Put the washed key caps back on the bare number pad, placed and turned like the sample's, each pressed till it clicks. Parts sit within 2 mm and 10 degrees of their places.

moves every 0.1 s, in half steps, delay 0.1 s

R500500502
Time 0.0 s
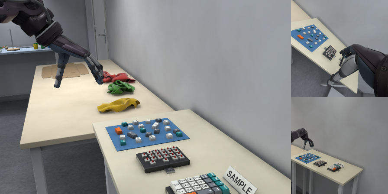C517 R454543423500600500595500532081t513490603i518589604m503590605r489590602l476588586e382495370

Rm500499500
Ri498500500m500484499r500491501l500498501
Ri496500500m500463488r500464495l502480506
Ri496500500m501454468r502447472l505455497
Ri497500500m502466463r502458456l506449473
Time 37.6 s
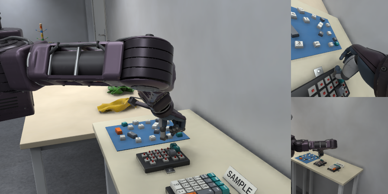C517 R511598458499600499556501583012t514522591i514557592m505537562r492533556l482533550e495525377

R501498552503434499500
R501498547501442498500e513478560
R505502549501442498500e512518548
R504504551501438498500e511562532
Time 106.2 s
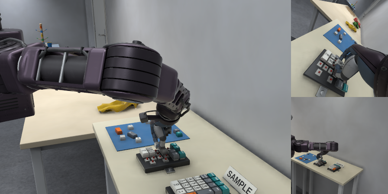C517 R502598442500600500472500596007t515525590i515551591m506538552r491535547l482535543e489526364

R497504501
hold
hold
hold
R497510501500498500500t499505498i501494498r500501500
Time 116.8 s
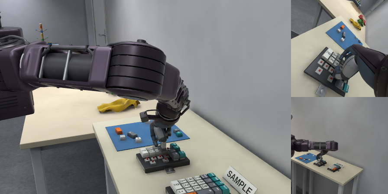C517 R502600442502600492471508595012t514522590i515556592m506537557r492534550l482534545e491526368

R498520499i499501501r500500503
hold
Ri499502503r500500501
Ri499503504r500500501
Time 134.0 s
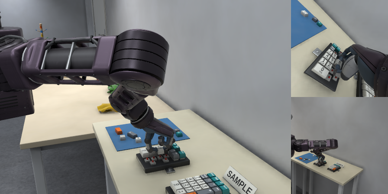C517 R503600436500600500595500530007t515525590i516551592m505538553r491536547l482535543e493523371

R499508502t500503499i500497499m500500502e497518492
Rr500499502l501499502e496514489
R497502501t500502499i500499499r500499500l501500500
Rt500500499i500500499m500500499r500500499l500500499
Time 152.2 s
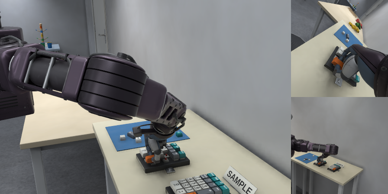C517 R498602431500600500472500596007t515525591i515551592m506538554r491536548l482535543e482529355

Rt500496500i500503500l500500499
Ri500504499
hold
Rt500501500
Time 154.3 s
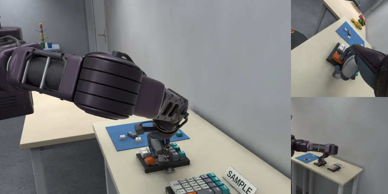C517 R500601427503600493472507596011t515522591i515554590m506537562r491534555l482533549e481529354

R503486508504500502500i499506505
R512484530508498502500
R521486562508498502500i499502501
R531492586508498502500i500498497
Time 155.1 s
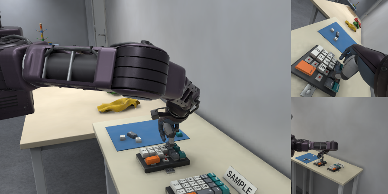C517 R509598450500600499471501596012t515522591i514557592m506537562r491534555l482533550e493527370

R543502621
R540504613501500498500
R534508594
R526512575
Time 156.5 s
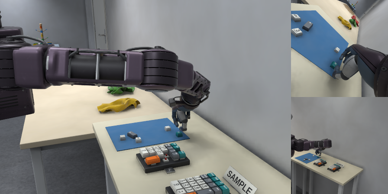C517 R522601482500600500469500595012t515522591i515556591m506537562r491534556l482533550e501534407

R497528501e498510508
R497522501
R498516499
R498508499t499504500i500495500
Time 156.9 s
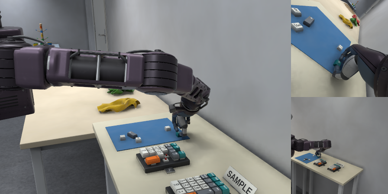C517 R522606482500600500469500595012t515522591i515556591m506537562r491534556l482533550e501536408

R497504501
Rt500504500i501495500
Rt500499500i500495500
Rt500500499i500498499
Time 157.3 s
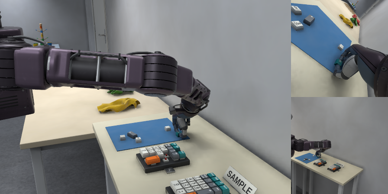C517 R522607482500600500469500595007t514525591i515552592m506537562r491534556l482533550e500537408

Rt501503498i501497498m500500498r500500498l501500499
Rt501507497i501496497m500500497l501500498
R497496501r500500497
R497488501t501507498i501493498m500500497l500500498
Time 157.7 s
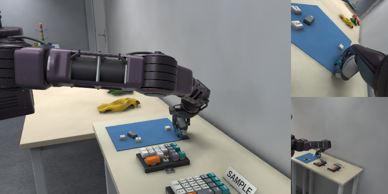C517 R522607482500600500469500595007t515525590i515551591m506537560r492534554l482533548e500537408

R498466499r500500498l500500498
R497446496500504500500i501493497m500500497r500500498
R497444483500518500500t500507497r500500498l500500498
R494456466498538499500
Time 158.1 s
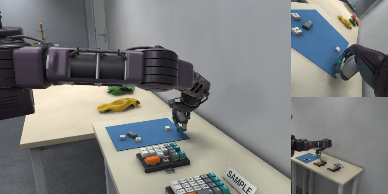C517 R522601482500600500471500596006t515525591i515551592m506537556r492534551l482533546e501534407

R492476447498558499500m500500498r500500498l500501498
R490490437500570500500
R489498441502566501500
R490498453502554501500m500501498r500501498l500501499e487428485
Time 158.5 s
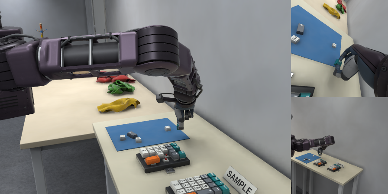C517 R521597471501600499509500600006t514525591i515551592m506537554r492534549l482534544e500522395

R490500462499546502500e489456481
R491500464499542502500e492504456
R492500463500544500500e492540434
R492502447500562500500e485572408
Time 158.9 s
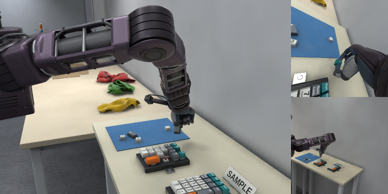C517 R519597464500600500538500592007t514525591i515551592m506538553r492535548l482535543e498514390

R492500425500584500500e477576411
R495498415501594498500
R492500420501590498500
R493502437501576498500r500501499
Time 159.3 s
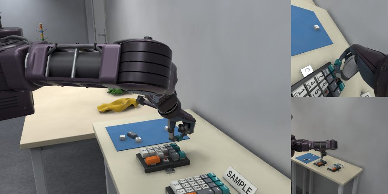C517 R518597449500600500580500560007t514525591i515551592m506538552r492535548l482535543e494526374

R494506453498558499500
R496508471498534499500
R496508489
R496506498499504502500
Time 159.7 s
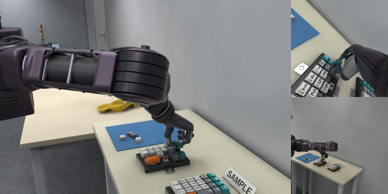C517 R517598441501600500595499530007t514525591i515551592m506538552r492535547l482535543e492529370

hold
hold
hold
R499504502t500506498r500501500
R499510502t500505498i501495497
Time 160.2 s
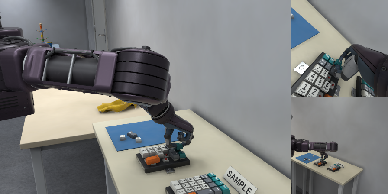C517 R517598441500600500596500529007t514525591i515551592m506538552r492536547l482535543e493529370

R498512499t501504498
R498510499i501496498m500500501r500500501
Rt501503499m500500502
R499502502t500502499i501497498m500500501
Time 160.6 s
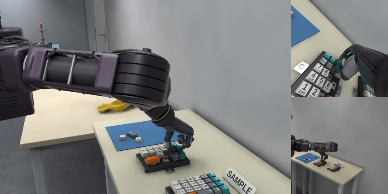C517 R517601441500600500596500529007t515525590i515551592m506538553r492536547l482535543e493530371

Rt500501500i500499500
Rt500499500i500501500m500500499r500500499
Rt499496501i499503500
Rt499495501i499503499m500500499
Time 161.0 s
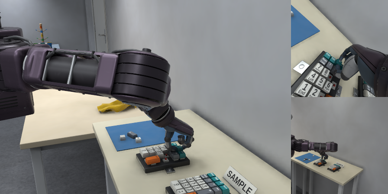C517 R517601441500600500596500529008t515524590i515552592m506538553r492536547l482535543e493530371

Rt500496501
R496500500t500497500
R492494498498500504500i500501500
R487490496496500507500
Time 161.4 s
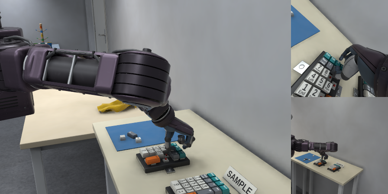C517 R517601441499600500596501529013t514521590i515554591m506538553r492536547l482535543e493530371

R478490491497500512500t500501500i500502500m500499502r500500501l500500501e497486492
R471498490497500512500m500499505r500499503l500498502
R478508491t500502500l501498505
R488516497m500500505r500498505l500499503
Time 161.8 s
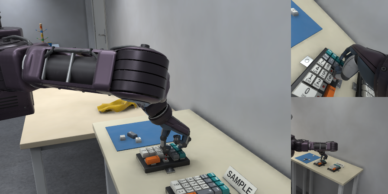C517 R513600439493600498595508529013t514522590i515556591m506537556r492535549l481534545e492529370

R496518500499500502500m499500505r500500503l500500503
R497520501r500500503
Ri499500502m500500502r500500502
Ri499500504l501500501
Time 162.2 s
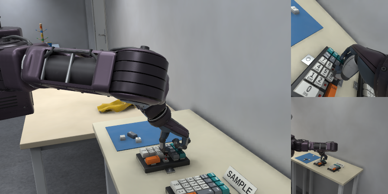C517 R513601439493600498595507529011t514522590i515556589m505537561r492535553l482533548e492529370

hold
Ri499501505r500500501
R494516499
R494508499499500502500i499502505
R494496499498500499500i499502505
R495488511500498496500
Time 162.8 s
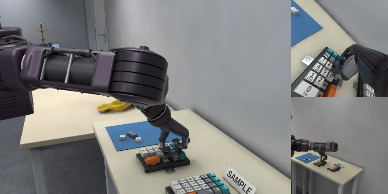C517 R512600439494600499595506529011t514523590i514556591m506537562r492534555l482533549e492529369

R496484531501498494500
R497486561502498492500
R498490586502498492500i500499498e535494579
R499496606501496494500i500499497l500499501e537496603
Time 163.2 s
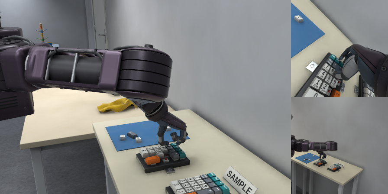C517 R512598446498600499595502530012t514523590i514557595m505537562r492534555l482533549e494529374

R500498618502496496500m500500501e532498616
R499500624501496498500i500500499
R499500624
R499502620500496500500
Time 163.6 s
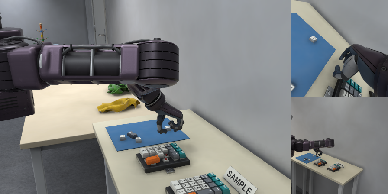C517 R513598469500600500595500532012t514522590i514556592m505537562r492534555l482532550e500529395

R499506611
R498508595501496498500e492508590
R497512574
R498510550
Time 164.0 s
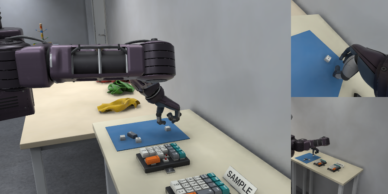C517 R513599489500600499594500534012t514523590i514556592m505537563r492534555l482532550e500531416

R497510530502498501500
R497506514
R497504505
hold
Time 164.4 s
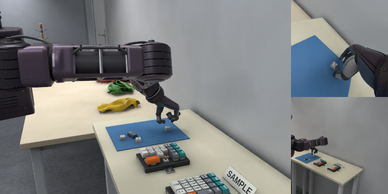C517 R513601494500600500594500535012t514523590i514556592m505537563r492534555l482532550e499533423

R497500501
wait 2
R498512499
R497522501
R497528501
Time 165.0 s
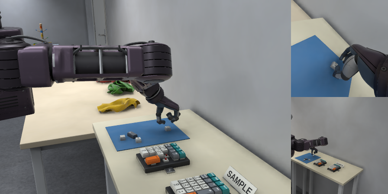C517 R513602495500600500594500535012t514523590i514556592m505537563r492534555l482532550e499533423

R497522501
R497516501
R497508501t501505500i501495500
R497504501
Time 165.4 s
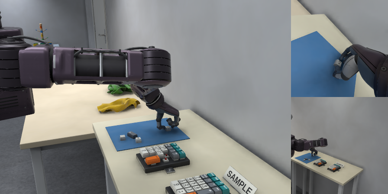C517 R513607495500600500594500535012t514523590i514556592m505537563r492534555l482532550e498537423

Rt500504500i501494500
Rt500498500i500499499
Rt500500499i500497498m500500499l500501499
Rt501504498i501495497m500500497r500500498l500500498
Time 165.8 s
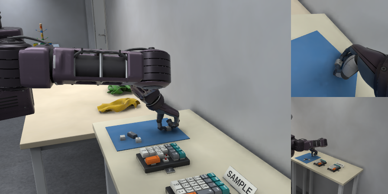C517 R513607495500600500594500535007t515525591i515552592m506537563r492534555l482532550e498537423

R497498501t500506497i501494497l501500498
R497496501m500500497r500500498l501500498
R497488501t500507498i501493498m500500497r500500498l501500498
R497466501r499500498l500500498
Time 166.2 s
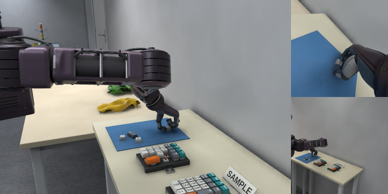C517 R513607495500600500594500535006t515525590i515552591m506537559r492534553l483533548e498537423

R498446499501498498500i501493497m500500497r499500498l500500498e505464489
R493444492500486500500e508460475
R492458480498472499500t501507497m500500497r500500498l500500498e509466458
R488476470500454500500e511474441
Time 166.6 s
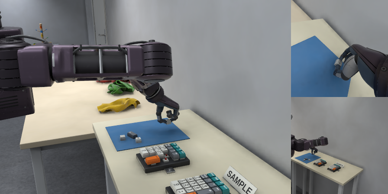C517 R513599494500600500592500538006t514525591i515551592m506537556r491534551l482533546e499532421

R484490459500440500500
R480498450500428500500m500501499r500501498l500501499
R479500443500418500500
R479500438499410502500
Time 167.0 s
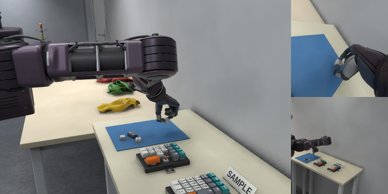C517 R510597487500600500572500569006t514525591i515551592m506537554r492534549l482533544e501528408

R476500439499408502500e491448436
R477498447500418500500e491432469
R485496457500434500500e492442485
R491498464500446500500e494488475
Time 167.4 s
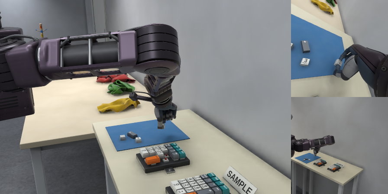C517 R506597475500600500522500598007t515525591i515551592m506538553r492535548l482534543e500520395

R489500468500448500500e496540454
R484500459498438499500e495566446
R481500448500424500500e491562449
R478500440500410500500
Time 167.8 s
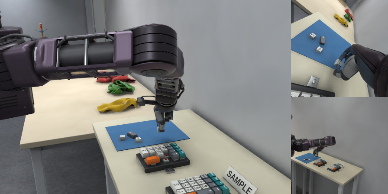C517 R504597468500600500486500599007t515525591i515551592m506538553r492535548l482534543e499523388

R474498434500400500500
R473498431500392500500
R472500429499390502500e504510511
R473500431499394502500e504498515
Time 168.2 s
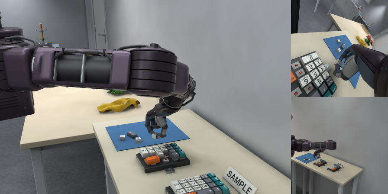C517 R500596455501600500430500571007t515525591i515551592m506538553r492535548l482534543e497531382

R476500435498400499500e509476522
R478500440498408499500
R482504447496420498500
R484504455496430498500
